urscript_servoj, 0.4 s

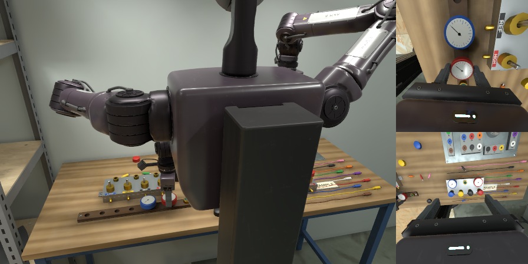R joints -12 132 25 117 -75 40 137, 405 -314 344, 0 0 -100, 0 -100 0, 110. L joints 86 39 -116 125 -68 -18 74, 313 133 43, 0 0 -100, 99 -15 0, 55. Torso joints 776. Base. Camera -478 201 673, 89 -19 -42, -21 -98 1
servoj([-0.2171, 2.3115, 0.4424, 2.0464, -1.3051, 0.6916, 2.3952]) # right
rq_move(0) # right
servoj([1.5090, 0.6815, -2.0212, 2.1773, -1.1858, -0.3136, 1.2972]) # left
rq_move(128) # left
set_torso([0.776])
set_base([0.000, 0.000, 0.0000])

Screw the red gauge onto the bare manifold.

servoj([1.6810, 0.7117, -1.9603, 2.2715, -1.2726, -0.1396, 1.3742]) # left
rq_move(137) # left
set_base([0.000, 0.000, 0.0004])
